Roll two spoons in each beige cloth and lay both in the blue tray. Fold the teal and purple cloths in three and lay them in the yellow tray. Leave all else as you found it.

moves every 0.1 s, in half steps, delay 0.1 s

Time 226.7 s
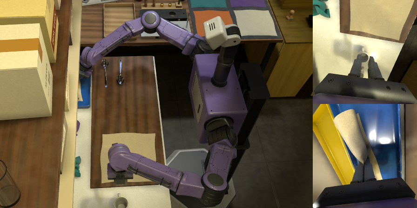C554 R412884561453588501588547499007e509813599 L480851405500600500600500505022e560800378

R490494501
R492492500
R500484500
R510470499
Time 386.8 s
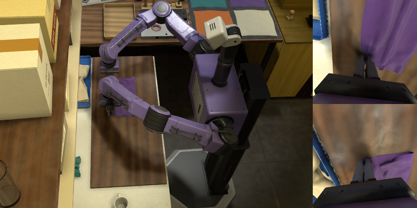C554 R459885565500600500600500508007e522812616 L463885513500600500600500508004e514804452

L502506500500500500503
hold
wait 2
L500506500500500498497
hold
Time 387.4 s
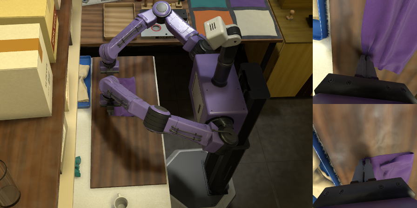C554 R459885565500600500600500508007e522812616 L463885513500600500600500508004e514804452

hold
hold
hold
L500506500500500500505
hold
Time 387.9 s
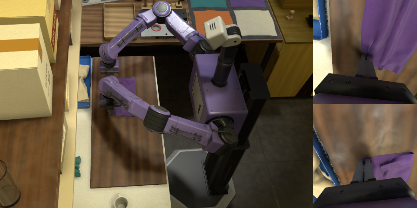C554 R459885565500600500600500508007e522812616 L463885513500600500600500507002e514804452

hold
hold
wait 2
R500496500498500506500 L502496500498500504500
R502486500499500510500 L502486500499500510500
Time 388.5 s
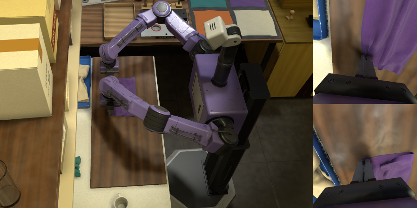C554 R459885565499600500600501508007e523812617 L463885513500600500600500507002e514804452

R504476500499500516500 L506474500499500516500
R508466502499500518505 L510466499499500518500
R512462501499500518505 L516462499499500518500
R518462501499500518500 L520462501499500518500
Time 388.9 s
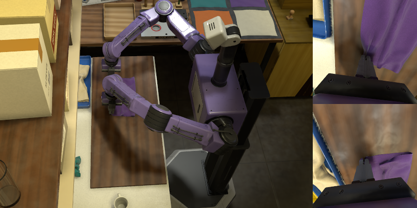C554 R460881565491600500599509508002e527811620 L464881513491600499599509507002e516798449

R526466500499500518505 L526466502499500518500
R534470502497500518500 L534470504499500518500
R544476503497500516500e553522539 L544474503499500518500
R550480503497500516500 L550480503499500518500
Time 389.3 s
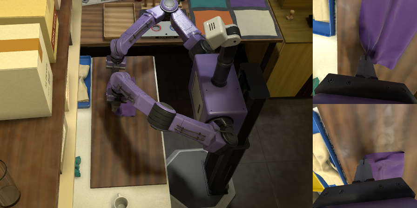C554 R465876565481598498598519508002e534812625 L469876513481598499598519507002e519791447

R552492505499500518500 L554492503497500516500
R552504505499500518500 L554504503497500516500
R548512503499500518500 L550512503497500516500
R544518503499500518500 L546518503499500518500
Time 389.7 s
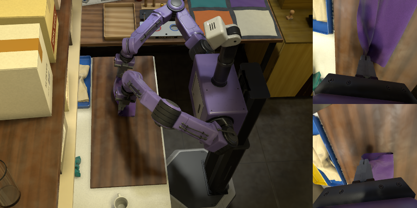C554 R473876566472596498596528507002e543817631 L477876514472596498596528507002e522785446

R538522502499500516500 L538522502499500518500
R532526502499500518500 L530526500499500518500
R524528501499500516500 L524528501499500518500e516484527
R518526501499500516500 L518526501499502516500
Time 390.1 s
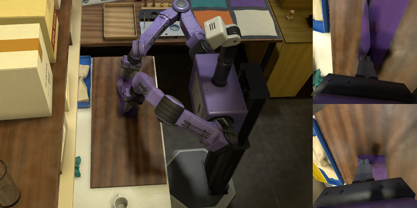C554 R478879566463593497593537507001e550822634 L482879514463593497593537507002e525782449

R512518499499500512500 L512518501499502512500
R508510500498500508490
L502504500500500504500
hold
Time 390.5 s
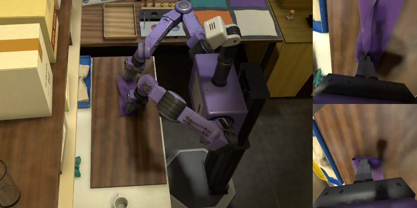C554 R480882566458591496590542507000e553824635 L484881514458591497591542506002e526781451

hold
hold
hold
hold
R500496500501500490500
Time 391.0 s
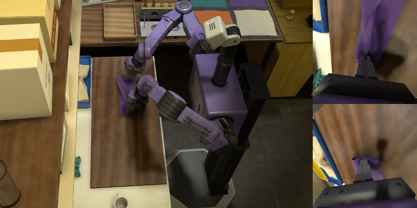C554 R480882566458591496590542507000e553824635 L484882514458591497590542506002e526781452

R500490500501500480510
R500484500502500472507
R500480498502500470506
R498480498502500468500
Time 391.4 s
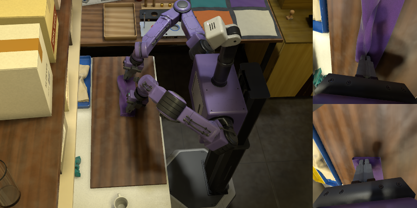C554 R480880566469595497595531507015e549821633 L484882514458591497590542506002e526781452

R496480496502500468509
R490482497502500468500
R488486497502500468510
R484490497504500468500
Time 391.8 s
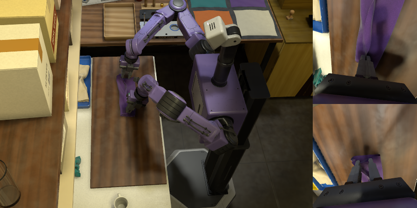C554 R479877566485599499599515507034e541816630 L484882514458591497590542506002e526781452

R486494497502500468500
R488496497
R494498498501500486500
hold
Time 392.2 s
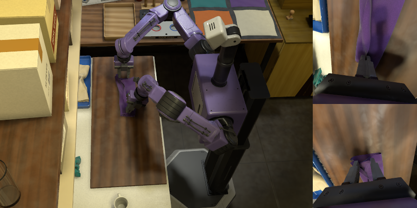C554 R476876566499600500600501507034e535811626 L484882514458591497590542506002e526781452

hold
hold
hold
R492494498500500500496
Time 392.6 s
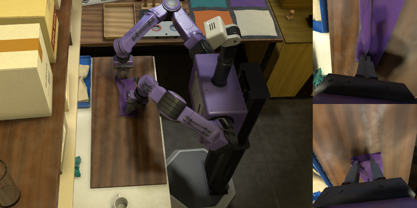C554 R477876566500600500600500507034e534811625 L484882514458591497590542506002e526781452

R484488497
R476482495500500500496
R468484494
R459490491500500500496
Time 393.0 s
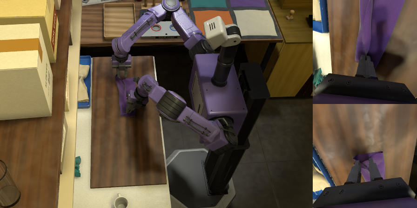C554 R474874565500600500600500507026e533810624 L484882514458591497590542506002e526781452

R451496489
R447502489500500502496
R447506489e464500472
R451516489500500502496
